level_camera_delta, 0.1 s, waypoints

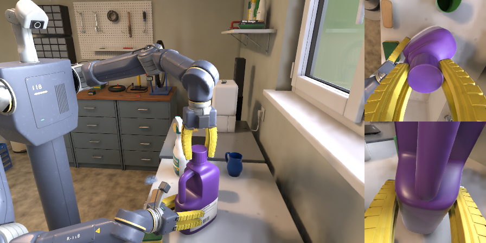R 21 548 612, 67 34 66, 70 -1 -72, 84. L 50 353 635, 0 100 0, 98 0 21, 49. Camera 620, 0 36 93, 100 0 0

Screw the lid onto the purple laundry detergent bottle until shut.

R500500500500500500491 L502502502500548500489
